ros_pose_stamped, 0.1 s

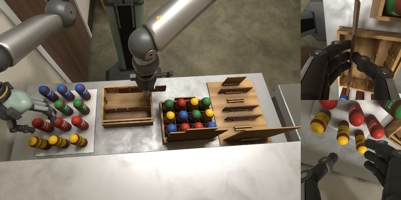R 649 -274 213, 22 18 -96, -59 81 1, 48, tips 0 -33 145, 23 32 146, 0 32 146, -23 32 146. L 502 83 133, -17 0 -98, 98 -2 -17, 0, tips 0 9 144, 23 -6 146, 0 -6 146, -23 -7 146. Base. Camera 832 68 769, -39 4 -92, 8 100 1
right_pose: {position: {x: 0.6494, y: -0.2735, z: 0.2129}, orientation: {x: -0.307, y: 0.941, z: 0.049, w: 0.135}}
right_gripper: {position: 0.0476}
right_thumb: {thumb_x: 0.0000, thumb_y: -0.0333, thumb_z: 0.1446}
right_index: {index_x: 0.0230, index_y: 0.0320, index_z: 0.1463}
right_middle: {middle_x: 0.0000, middle_y: 0.0320, middle_z: 0.1463}
right_ring: {ring_x: -0.0230, ring_y: 0.0320, ring_z: 0.1463}
left_pose: {position: {x: 0.5023, y: 0.0834, z: 0.1333}, orientation: {x: -0.711, y: -0.698, z: 0.064, w: 0.060}}
left_gripper: {position: 0.0000}
left_thumb: {thumb_x: 0.0000, thumb_y: 0.0092, thumb_z: 0.1441}
left_index: {index_x: 0.0230, index_y: -0.0063, index_z: 0.1464}
left_middle: {middle_x: 0.0000, middle_y: -0.0064, middle_z: 0.1464}
left_ring: {ring_x: -0.0230, ring_y: -0.0066, ring_z: 0.1462}
base: {forward: 0.0000, left: 0.0000, turn_left: 0.000}

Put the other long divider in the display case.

right_pose: {position: {x: 0.6494, y: -0.2739, z: 0.2128}, orientation: {x: -0.307, y: 0.941, z: 0.049, w: 0.135}}
right_gripper: {position: 0.0477}
right_thumb: {thumb_x: 0.0000, thumb_y: -0.0333, thumb_z: 0.1447}
right_index: {index_x: 0.0230, index_y: 0.0324, index_z: 0.1471}
right_middle: {middle_x: 0.0000, middle_y: 0.0324, middle_z: 0.1471}
right_ring: {ring_x: -0.0230, ring_y: 0.0324, ring_z: 0.1471}
left_pose: {position: {x: 0.5053, y: 0.0410, z: 0.1289}, orientation: {x: -0.711, y: -0.698, z: 0.064, w: 0.058}}
left_thumb: {thumb_x: 0.0000, thumb_y: -0.0154, thumb_z: 0.1293}
left_index: {index_x: 0.0230, index_y: 0.0073, index_z: 0.1398}
left_middle: {middle_x: 0.0000, middle_y: 0.0068, middle_z: 0.1400}
left_ring: {ring_x: -0.0230, ring_y: 0.0063, ring_z: 0.1400}
